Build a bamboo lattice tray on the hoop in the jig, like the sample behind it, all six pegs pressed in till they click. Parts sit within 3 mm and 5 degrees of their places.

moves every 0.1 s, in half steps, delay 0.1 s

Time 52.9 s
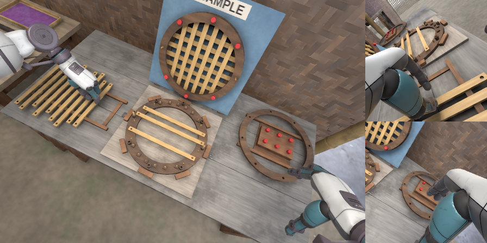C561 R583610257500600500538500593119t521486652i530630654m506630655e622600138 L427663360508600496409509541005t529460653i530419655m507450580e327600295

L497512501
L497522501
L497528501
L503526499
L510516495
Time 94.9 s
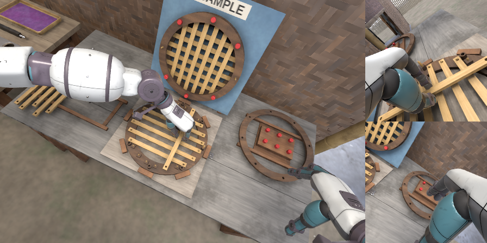C561 R583610257500600500538500593119t521486652i530630654m506630655e622601138 L518665323509600498408510537000t529452654i532420658m507450580e382590322

Lt499502500
Lt499503500
Lt499503500
Lt501500499
Lt502495498
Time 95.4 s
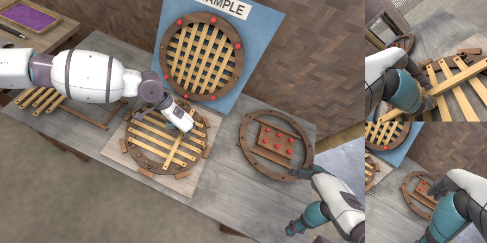C561 R583610256500600500538500593119t521486652i530630654m506630655e622601138 L518665323510599497408510537000t528457654i531423657m507450580e382591322

Lt502490497
Lt503486496
Lt502486497
L497508501t502488498
hold
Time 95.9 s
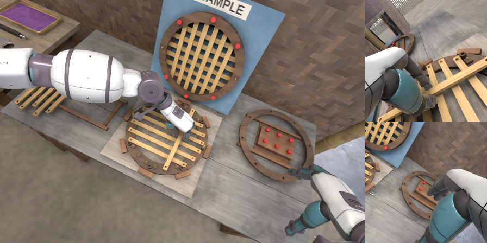C561 R582610257500600500538500593119t521486652i530630654m506630655e622601138 L518665323510599497408510537000t529454653i531421658m507450580e381591322

L500504500t502488498
L500494500t502488497e503486499
L502484501t502491497e505478497
L503474499t501498499e503482499
L503476499t501503500e501488498
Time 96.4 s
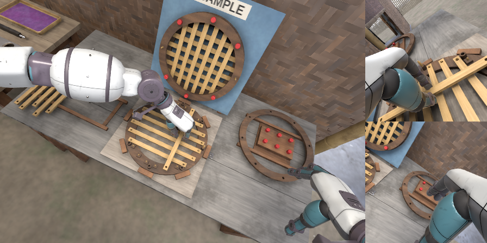C561 R583610257500600500538500593119t521486652i530630654m506630655e622601138 L518664323510600498408510537000t530453655i531420658m507450580e382589322

L500488500
hold
Lt497491497
Lt495489497i499506499
L501500496500502500500t496488496i499507498
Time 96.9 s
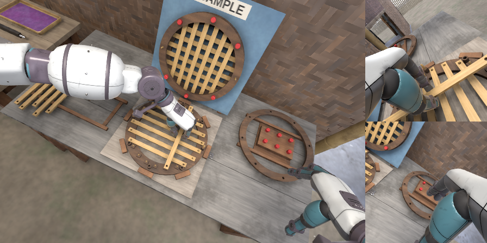C561 R583610257500600500538500593119t521486652i530630654m506630655e622601138 L518661323509600498408510537001t529459655i531425657m507450580e382587322

L506500494503510499500t500487496
L508502494503512499500t503487496
L505506497t503485495
L502508501
L500512500
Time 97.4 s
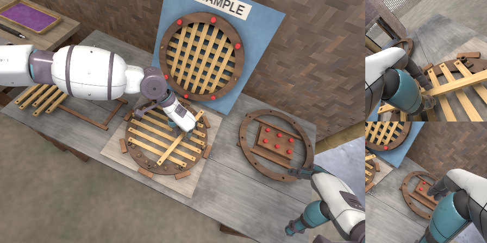C561 R583610257500600500538500593119t521486652i530630654m506630655e622601138 L519661322510599498410510543000t525454654i531422657m507450580e383589323

L500516500
L501516498
L500514500
L500512500
L500510500
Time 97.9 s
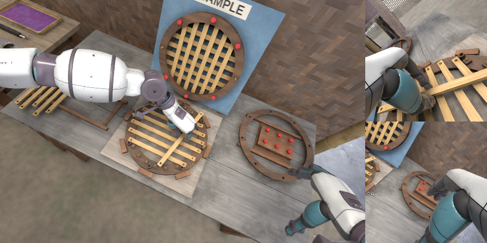C561 R583610257500600500538500593119t521486652i530630654m506630655e622601138 L520665322510599498410510543000t525453653i531421658m507450580e384591323

Lt504501501
Lt505501501
Lt504500501
Lt503495500
Lt502490498
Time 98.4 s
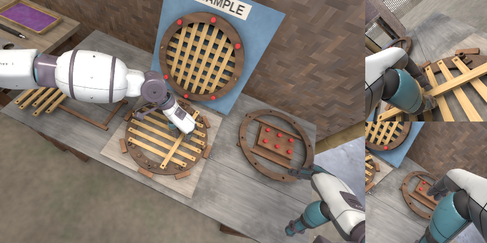C561 R583610257500600500538500593119t521486652i530630654m506630655e622601138 L520665322510599498410510543000t528458655i531424657m507450580e384592323

Lt502487497
L498498499t502491498e503486499
L498490499t502493498
L501482498t501497499
L500478500t501499499
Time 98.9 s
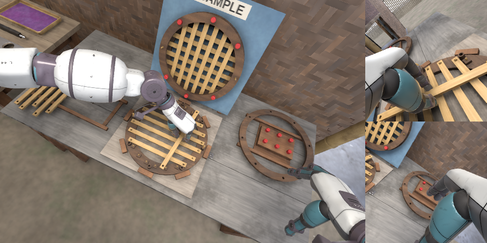C561 R583610257500600500538500593119t521486652i530630654m506630655e622601138 L519665322510599498410510543000t528456655i531424657m507450580e384590323

L500478500t501500499
L502482501
L502490501t502494498i499507498
Lt502489497
hold
